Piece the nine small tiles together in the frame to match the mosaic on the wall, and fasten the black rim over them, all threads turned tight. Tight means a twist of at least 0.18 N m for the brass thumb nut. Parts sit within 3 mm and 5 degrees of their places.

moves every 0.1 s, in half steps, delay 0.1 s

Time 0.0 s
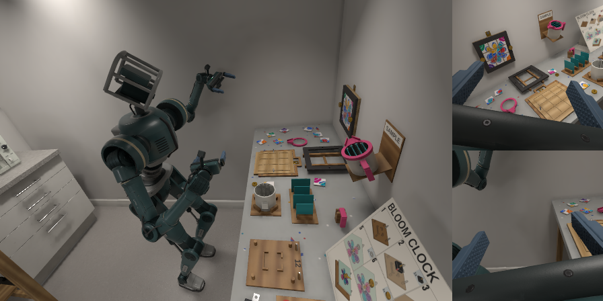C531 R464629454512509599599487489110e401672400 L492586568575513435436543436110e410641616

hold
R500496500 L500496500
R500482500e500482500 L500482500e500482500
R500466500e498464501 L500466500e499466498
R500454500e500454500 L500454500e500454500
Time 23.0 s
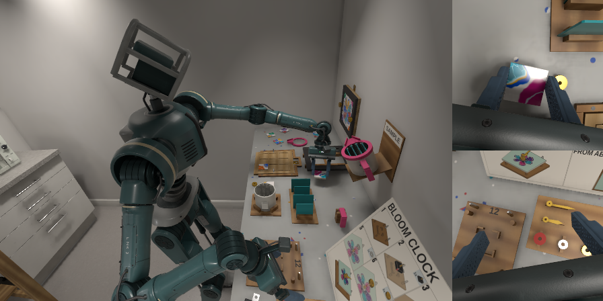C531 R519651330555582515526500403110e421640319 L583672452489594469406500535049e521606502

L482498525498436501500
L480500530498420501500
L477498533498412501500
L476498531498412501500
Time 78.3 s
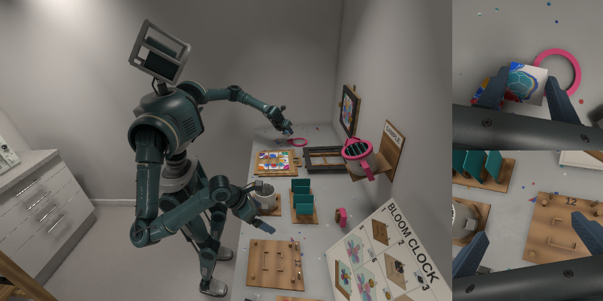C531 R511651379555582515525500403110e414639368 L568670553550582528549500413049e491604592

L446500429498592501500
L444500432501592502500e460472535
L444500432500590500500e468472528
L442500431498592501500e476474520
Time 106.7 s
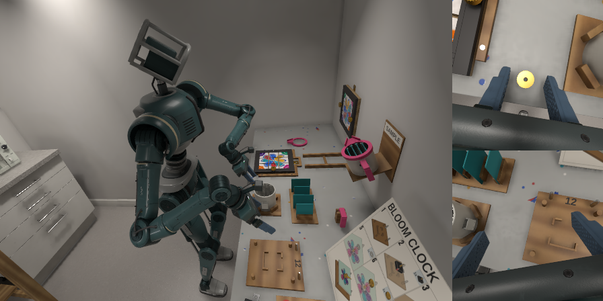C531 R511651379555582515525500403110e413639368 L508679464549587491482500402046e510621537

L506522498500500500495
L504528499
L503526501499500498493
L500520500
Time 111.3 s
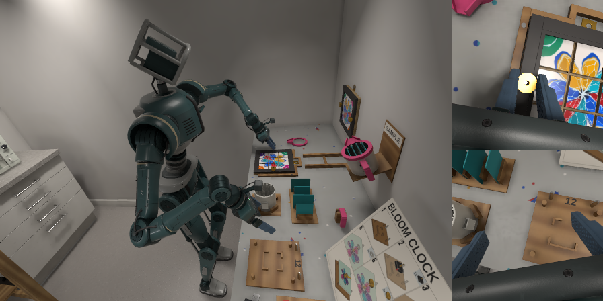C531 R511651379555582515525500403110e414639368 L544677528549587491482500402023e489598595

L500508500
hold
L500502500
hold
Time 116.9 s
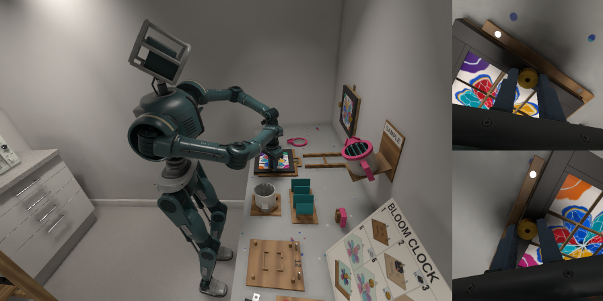C531 R534680482500600500454500589025e494611420 L542679528500600500598500521025e497607585

hold
R500500500500506500490 L500500500500506500490
R500500500500528500490 L500500500500528500490e503492501
R500500500500556500490 L500500500500554500490
R500500500500582500500 L500500500500582500500
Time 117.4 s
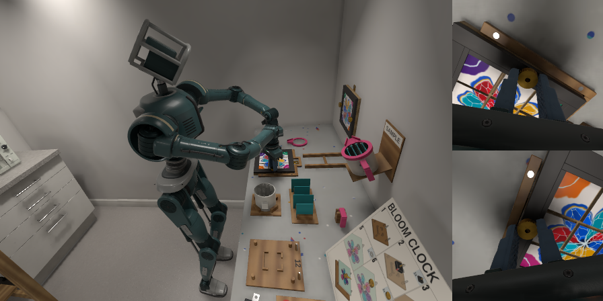C531 R534680482500600500462500592025e494611420 L542679528500600500599500512025e497606585

R500500500501600502500 L500500500500600500500
R500500500501608502500 L500500500500608500500
R500500500500610500500 L500500500500612500500
R500500500500610500500 L500500500500612500500e503488501
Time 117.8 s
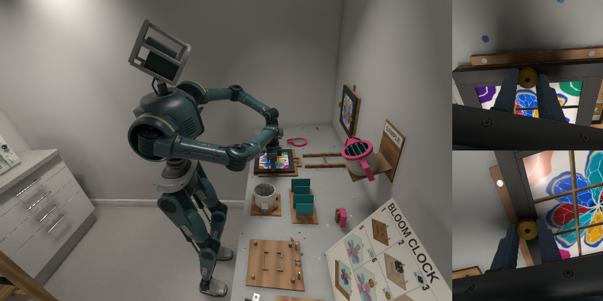C531 R534680482500600500541500591025e493614420 L542679528500600500577500437025e498605585

R500500500500612500500 L500500500500610500500
R500500500500612500500 L500500500500610500500
R500500500501610502500 L500500500500610500500
R500500500501610502500 L499500498500610500500
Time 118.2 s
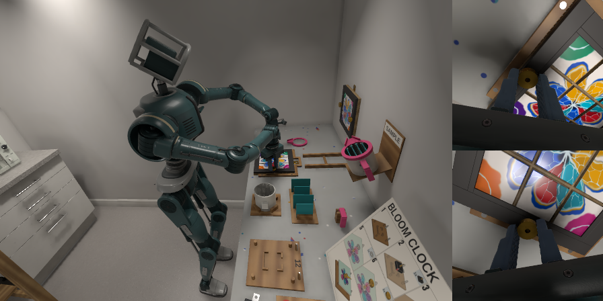C531 R534680482500600500595500531025e491617420 L542679528500600500505500400025e498603585

R500500500500610500500e490522502 L499500498500610500500e504488499
R500500500500610500500 L499500498500612500500
R500500500501608502500 L500500500500610500500
R500500500501610502500 L500502500500610500500
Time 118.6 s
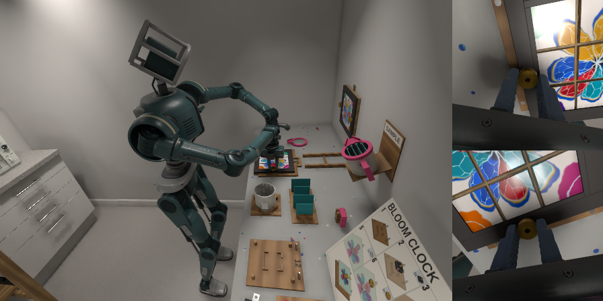C531 R534680482500600500587500451025e490621421 L542679528500600500429500429025e499601585

R500500500501612502500 L500502500500610500500
R500500500501610502500e486522508 L500502500500610500500
R500500500501610502500 L500502500500610500500
R500500500500610500500 L500502500500610500500
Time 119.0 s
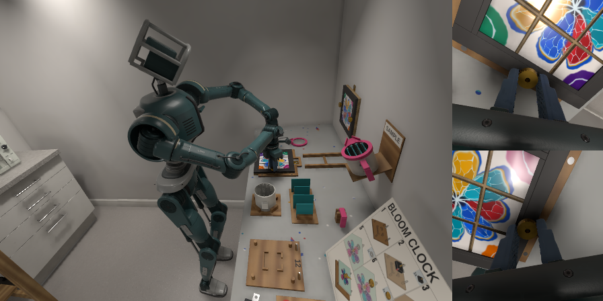C531 R534680482500600500522500402025e487625423 L542680528500600500400500504025e499600585

R500500500500610500500 L500502500500610500500e504490499
R500500500503610501500 L500502500500610500500
R499500498503610501500 L500502500500610500500
R499500498500610500500e491512506 L500502500500612500500
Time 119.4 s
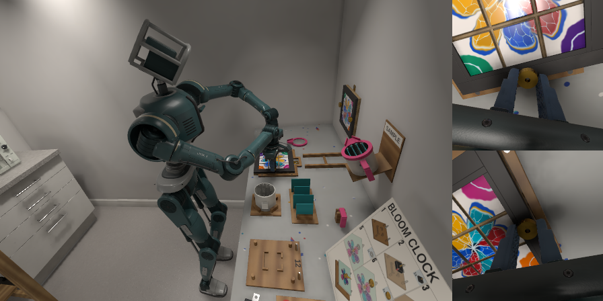C531 R534680482500600500442500418025e485629425 L542680528500600500436500577025e500598585

R500502500500608500500e497504503 L500502500500610500500
R500502500501610502500e500500500 L500502500500610500500
R502502499501606502500 L500502500500606500500
R502502499500592500500 L500502500500592500500
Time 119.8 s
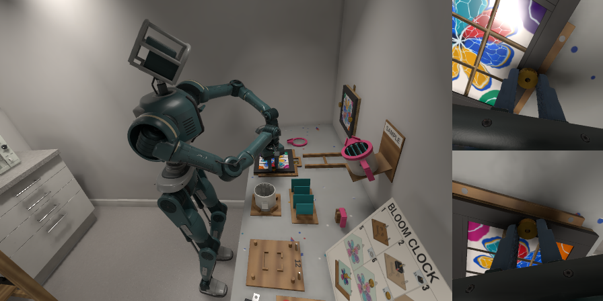C531 R534680482500600500401500487024e484630426 L542680528500600500514500599025e500597584

R499502498500572500500 L500502500500570500500
R499502498500540500500 L500502500500540500500
hold
R500502500499502503500
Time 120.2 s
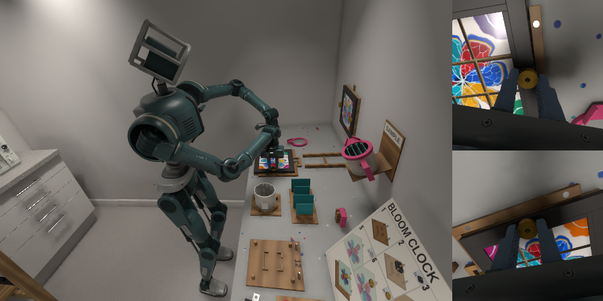C531 R534680482501600501405500530024e483632427 L542680528500600500554500584025e501597584

hold
R500502500500500500500
hold
hold
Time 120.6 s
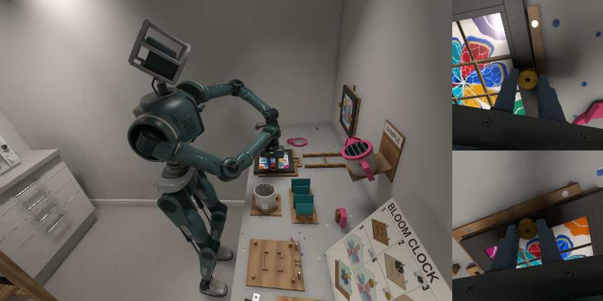C531 R534680482500600500405500531024e483631427 L542680528500600500554500584025e501597584

R500502500500500500510 L500502500500500500510
R500502500500500500508 L500502500500500500508
hold
hold
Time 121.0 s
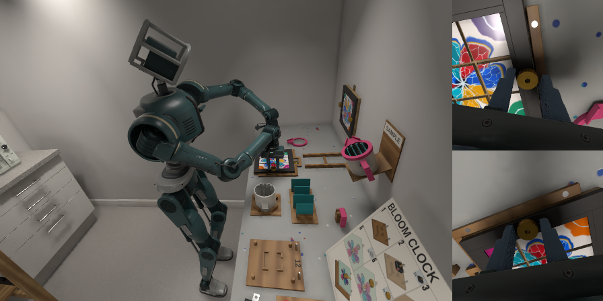C531 R534680482500600500405500531032e483632427 L542680528500600500555500584033e501597584

R500498500500494500500 L500498500500494500500
R500498500500472500500 L502498499500472500500
R502500499500444500500 L500500500500444500500
R500500500500418500500 L500500500500418500500e500498500
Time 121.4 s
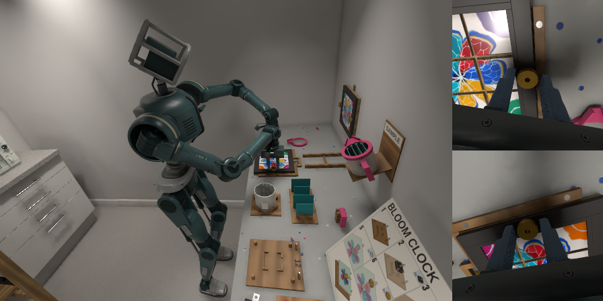C531 R534680482500600500401500516032e483631427 L542680528500600500541500591033e501597584

R500498500499400498500 L500500500500400500500
R500500500499392498500 L502500499500392500500
R500500500500392500500 L500500500500390500500
R500500500500390500500 L500500500500390500500
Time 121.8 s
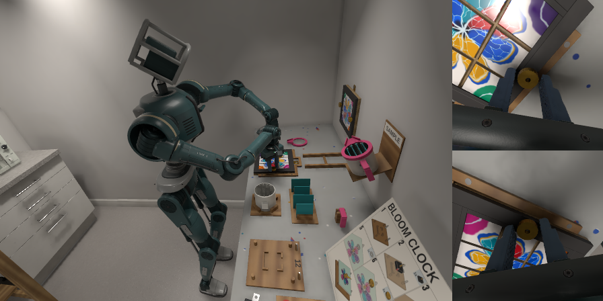C531 R534680482500600500424500435032e487626423 L542680528500600500457500591033e500598584

R500500500500390500500 L500500500500392500500
R500500500500390500500 L500500500500390500500e500502500
R500500500500392500500 L498500501500392500500
R500500500500392500500 L500500500500392500500
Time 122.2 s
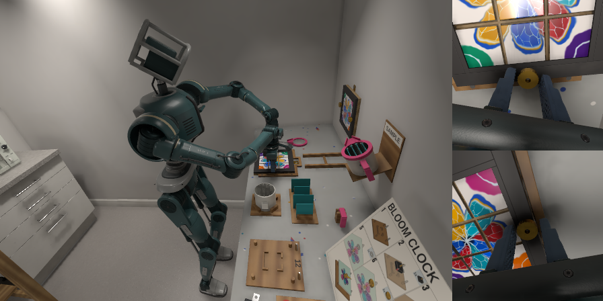C531 R534680482500600500497500400032e489621421 L542680528500600500404500530033e500599585

R500498500500392500500e507486497 L500500500500390500500
R500500500502390499500 L500502500500388500500
R501500502502390499500 L500500500500392500500
R501500502499390498500 L500500500500390500500
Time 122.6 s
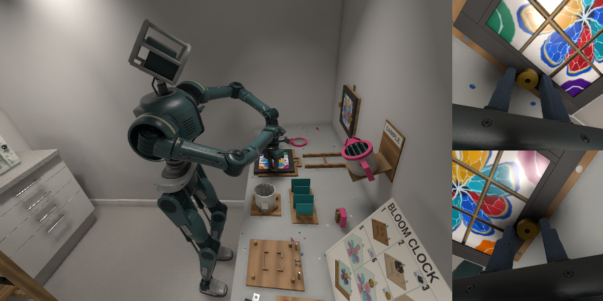C531 R534680482500600500563500423032e490619421 L542680528499600500409500459033e499601585

R498498501499390498500 L500500500500388500500e498502501
R498498501500390500500 L500500500500390500500
R500500500500392500500 L500500500500392500500
R500502500500390500500 L500500500500390500500
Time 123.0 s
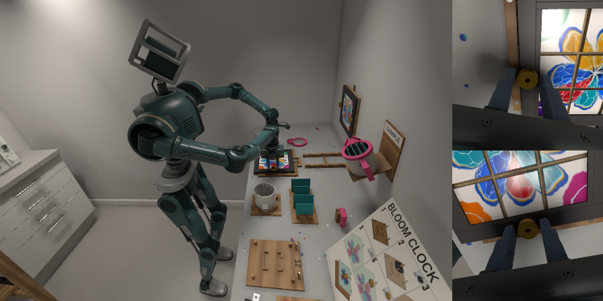C531 R534680482500600500600500506032e492614420 L542680528500600500480500402033e498602585

R500500500500390500500e504494499 L500500500500390500500
R502498499500390500500 L500500500500392500500e500504500
R500500500500390500500 L500500500500390500500
R500500500501392497500 L500500500500392500500
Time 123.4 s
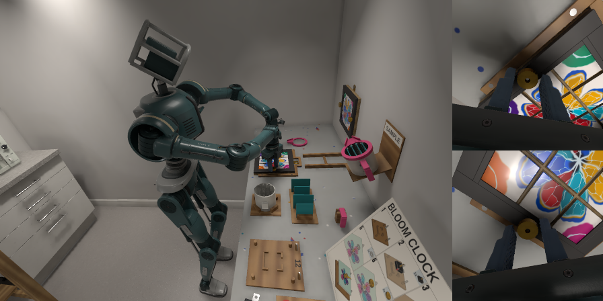C531 R534680482500600500563500578032e493612420 L542680528500600500559500419033e498604585

R501500502501390497500 L498502501501390502500
R500500500500390500500 L500500500501390502500
R500500500498394501500 L500500500500394500500e498502501
R500500500499408498500 L500500500500408500500
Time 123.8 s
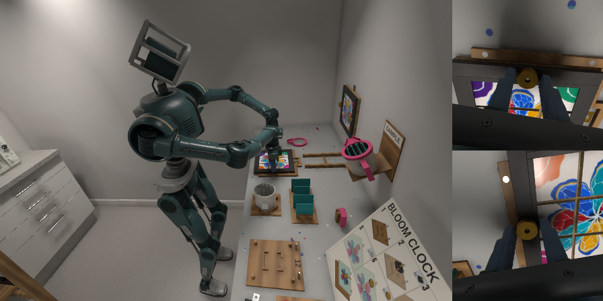C531 R534680482500600500486500599032e494609420 L542680528499600500599501488033e497606585

R500500500500430500500 L500500500500430500500
R500500500500460500500 L500500500500460500500
hold
R500500500
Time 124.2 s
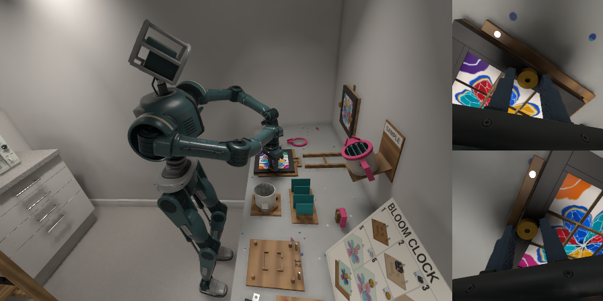C531 R534680482500600500454500589032e495608420 L542680528500600500598500521033e497606585

R500500500500502500488 L500500500500500500488
hold
hold
hold
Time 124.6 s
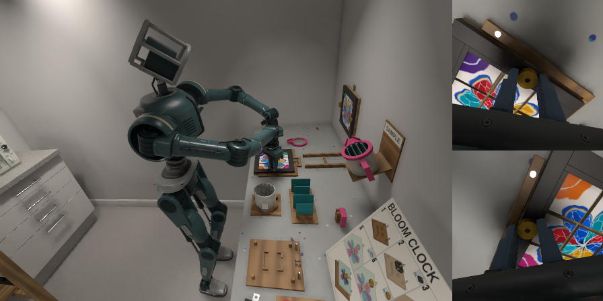C531 R534680482500600500454500589025e495608420 L542680528500600500598500521025e497606585

R498500501500504500490 L500500500500506500490
R500500500500526500490 L500500500500528500490
R500500500501554502490 L500500500500556500490
R500500500501582502500 L500500500500582500500
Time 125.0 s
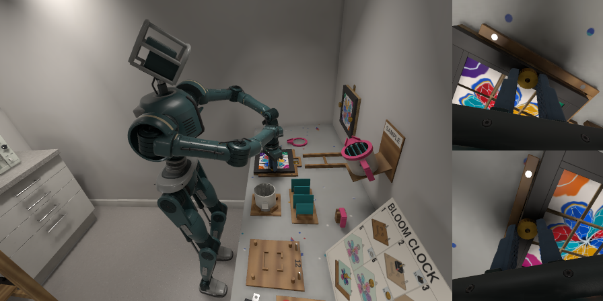C531 R534680482500600500467500594025e495608420 L542680528500600500600500507025e497606585

R500500500500602500500 L500500500500600500500
R500500500500610500500e493518499 L500500500500608500500
R500500500501610502500 L500500500500612500500
R500500500501610502500 L500500500500612500500
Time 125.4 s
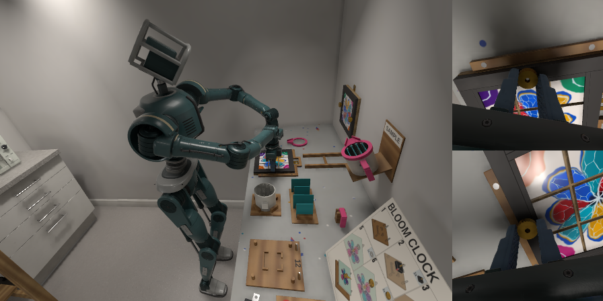C531 R534680482500600500551500586024e493612420 L542680528499600500570500428025e498605585

R500500500500610500500 L500500500500608500500e504486500
R500500500500610500500 L500500500500610500500
R500500500501608502500 L500500500500608500500
R500500500501610502500 L500502500500610500500
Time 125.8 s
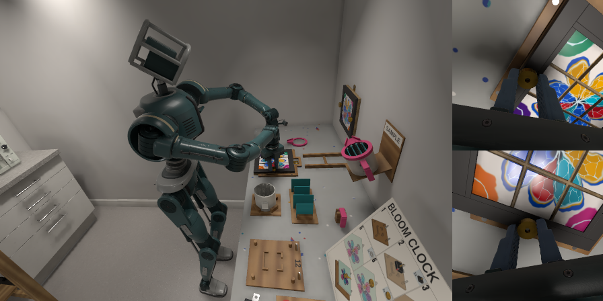C531 R534680482500600500595500531024e493614420 L542680528499600500505500400025e499603585

R500500500500610500500 L500502500500610500500
R500500500500610500500 L500502500500610500500
R500500500501610502500 L500502500500610500500
R500502500501610502500 L500502500498610501500e506486498
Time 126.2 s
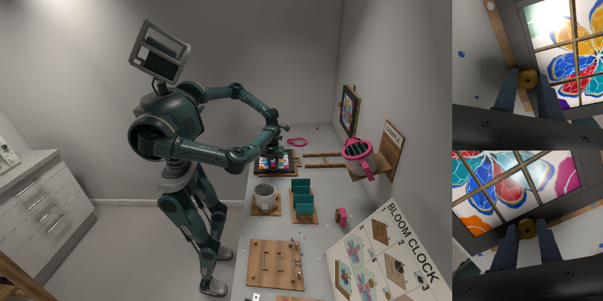C531 R534680482500600500581500442024e491617420 L542680528500600500422500437025e499602585

R500502500501610502500e490522506 L500502500498610501500
R500502500501610502500 L500502500500610500500
R502502499501612502500 L500502500500612500500
R502502499501612502500 L500502500500612500500
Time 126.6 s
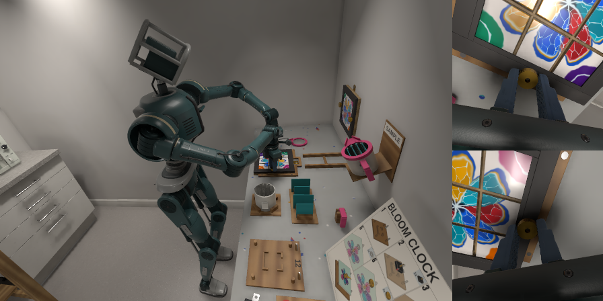C531 R534680482500600500522500402024e490620421 L542680528500600500400500505025e500599585

R502502499500610500500 L500502500500608500500
R502502499500610500500 L500502500500610500500
R502502499500610500500 L500502500500612500500
R502502499500608500500e485524510 L500502500500610500500
